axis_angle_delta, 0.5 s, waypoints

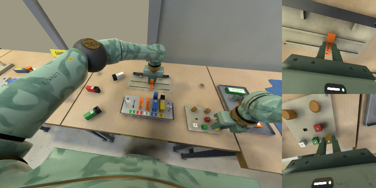R 330 -332 43, 0 0 -100, 0 -100 0, 19. L 580 -8 34, 1 1 -100, -3 -100 -1, 21. Base. Camera 158 8 496, 57 7 -82, 13 -99 0

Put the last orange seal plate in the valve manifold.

right position: 6.0 13.6 9.4; rotation: -0.96 0.14 -0.22 0.1; gripper: 0.0
left position: -8.7 4.7 5.0; rotation: -0.22 0.42 0.88 0.9; gripper: 0.0
base: 0.0 0.0 0.0
